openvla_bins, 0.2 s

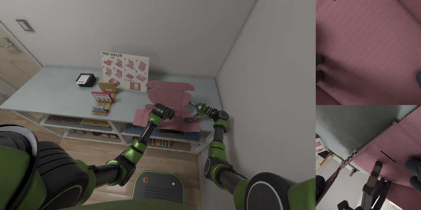R 205 49 864, -86 16 49, 21 98 5, 105, tips 0 -65 146, 12 54 148, -12 61 147. L 54 113 865, -10 48 87, 86 -40 32, 120, tips 0 70 145, 12 -67 147, -12 -68 147. Base. Head 7 54. Camera 1586, 0 -58 -81

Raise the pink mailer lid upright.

128 128 128 128 128 128 220 128 127 128 128 128 127 128 128 128 129 113 115 131 133 131 191 128 122 128 128 134 128 128 133 127 128 128 128 128 128
